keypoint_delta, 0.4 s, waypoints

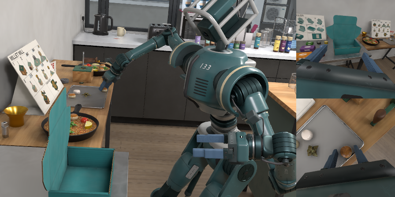R -201 592 1749, -47 85 25, 49 1 87, 50. L 168 399 763, -96 17 21, 24 15 96, 110. Base. Camera 621, 3 34 94, 100 -8 0

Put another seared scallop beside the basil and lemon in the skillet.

R500500500509500516491500485 L500500500 B500500500
